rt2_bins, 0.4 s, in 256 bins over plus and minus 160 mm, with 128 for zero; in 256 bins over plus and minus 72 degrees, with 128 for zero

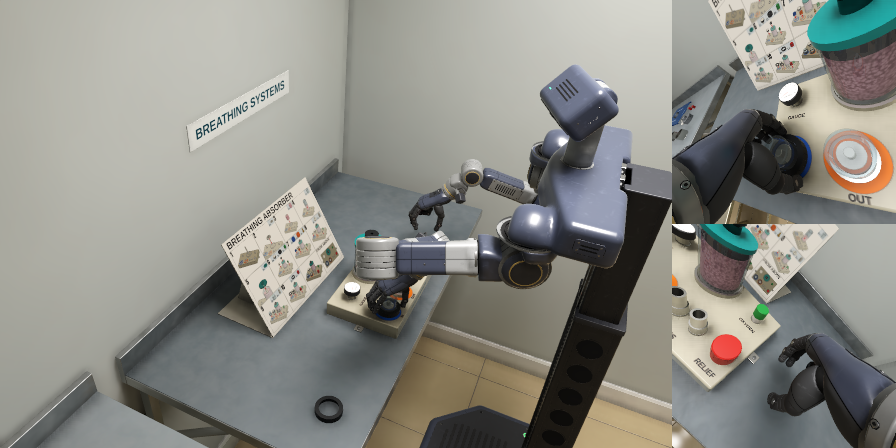R 413 -280 928, 0 1 -100, 97 25 0, 50, tips 15 14 124, 24 79 125, 7 80 125, -9 40 66, -21 39 59. L 398 87 890, 0 0 -100, -88 -48 0, 67, tips 15 -5 124, 21 -87 125, 4 -88 126, -13 -88 122, -28 -89 109. Base. Camera 51 1197 1928, 35 -75 -56, -90 -44 3

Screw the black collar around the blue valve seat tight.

0 128 128 128 128 128 128 121 128 128 128 128 128 128 128 128 128 128 128 128 128 128 128 128 128 126 128 128 132 127 128 126 128 128 130 128 128 128 128 128 132 128 128 132 128 128 128 128
